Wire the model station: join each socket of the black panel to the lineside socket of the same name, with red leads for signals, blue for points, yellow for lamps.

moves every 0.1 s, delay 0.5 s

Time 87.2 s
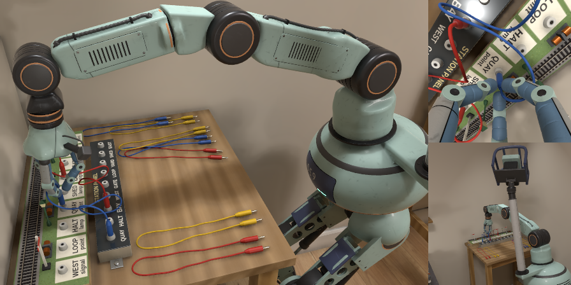C534 R425633403496600497413495451008t500488646i510506647m489506647e508565437

R500516500
R500516500t500527480i465481465m536480465
R501515500t500527479i464480463m536480463
Rt500528478i463480462m537479462
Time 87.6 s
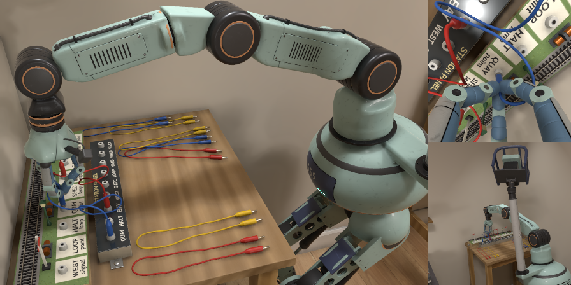C534 R425635403495600497413494451000t500492644i507503645m492503645e508565437

hold
Ri463480461m538479461
R501514500m537479461
R500508500t500521486i470484474m530483474
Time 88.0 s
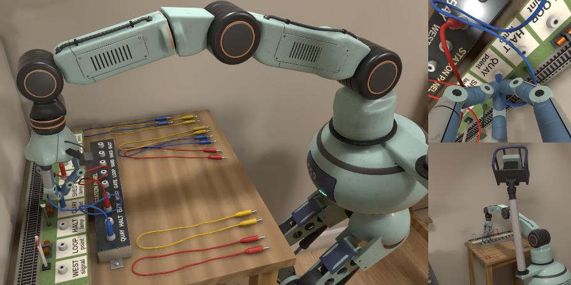C534 R425636403494600497413493451000t500493643i507503644m493504644e508565437

R500501500t500505497i489495493m511494493
R500494500t500493502i504504501m496503501
R501490500t500491503i507505502m494504502
R501490500t500490503i507506502m493505502
Rt500495502
Rt500499501i502501501m498501501
